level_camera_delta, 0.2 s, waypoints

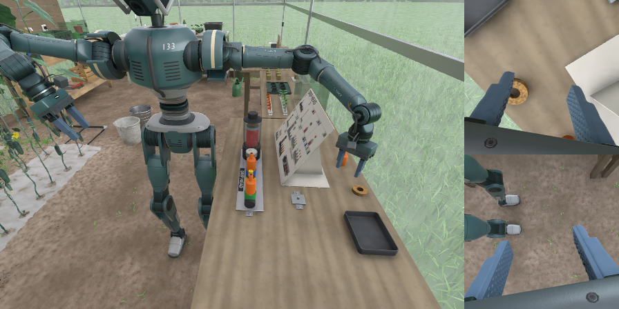R -476 345 650, 43 90 3, 8 -1 -100, 66. L 402 516 663, -1 100 -1, -62 0 79, 58. Base. Camera 648, -1 56 83, 100 1 0

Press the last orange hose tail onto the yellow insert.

R500500500500500500500 L526507555500491500500
